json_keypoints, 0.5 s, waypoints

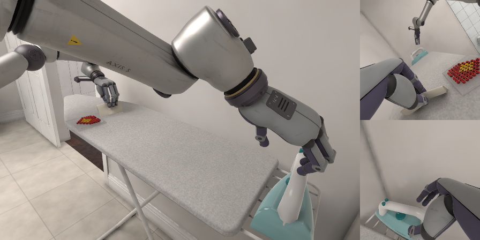R 676 -414 1062, 51 16 -84, 29 -96 0, 58, tips 16 14 137, 26 89 138, 6 89 138, -15 89 134. L 572 338 923, 11 -46 -88, -18 86 -47, 0, tips 15 -34 139, 22 -50 136, 6 -53 136, -12 -52 134. Camera 316 -558 1246, 55 74 -40, 82 -57 7
{"right": {"points": [614.3, -432.6, 1163.0, 664.3, -376.5, 1061.5, 687.1, -451.3, 1061.6], "thumb": [16.1, 14.0, 136.7], "index": [25.9, 88.9, 138.0], "middle": [5.5, 88.7, 137.6], "ring": [-15.2, 88.8, 134.0]}, "left": {"points": [559.3, 393.2, 1029.0, 570.2, 346.8, 918.4, 573.8, 329.1, 928.1], "thumb": [15.5, -34.4, 139.0], "index": [22.3, -49.8, 136.2], "middle": [5.5, -52.9, 136.2], "ring": [-11.9, -52.4, 133.9]}}

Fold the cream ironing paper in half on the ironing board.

{"right": {"points": [614.3, -432.6, 1163.0, 664.3, -376.6, 1061.6, 687.1, -451.2, 1061.6], "thumb": [16.2, 13.4, 136.8], "index": [26.4, 89.5, 138.0], "middle": [5.5, 89.4, 137.6], "ring": [-15.0, 89.0, 134.0]}, "left": {"points": [559.3, 393.2, 1029.0, 568.9, 352.7, 915.2, 575.1, 323.1, 931.4], "thumb": [12.5, -18.8, 139.0], "index": [21.9, -49.1, 135.6], "middle": [5.5, -53.1, 136.1], "ring": [-12.4, -53.0, 133.9]}}
